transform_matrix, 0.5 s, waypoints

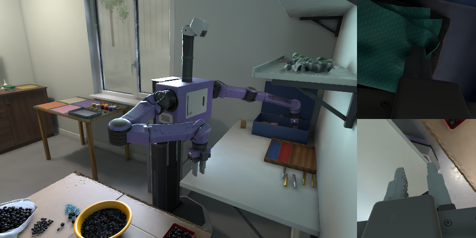R 342 -254 92, 1 0 -100, -32 -95 0, 30. L 511 726 45, 17 13 -98, 17 -98 -10, 0. Base. Camera 841 -969 651, -62 71 -33, 75 66 2
right matrix: 0.949 -0.315 0.008 0.342 -0.315 -0.949 -0.003 -0.254 0.009 0.000 -1.000 0.092; gripper: 0.030
left matrix: 0.970 0.175 0.170 0.511 0.155 -0.980 0.126 0.726 0.189 -0.096 -0.977 0.045; gripper: 0.000
base: 0.000 0.000 0.000

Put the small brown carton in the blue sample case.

right matrix: 0.949 -0.315 0.007 0.343 -0.315 -0.949 -0.003 -0.254 0.008 0.000 -1.000 0.091
left matrix: 0.969 0.176 0.174 0.518 0.164 -0.983 0.082 0.695 0.185 -0.051 -0.981 0.052
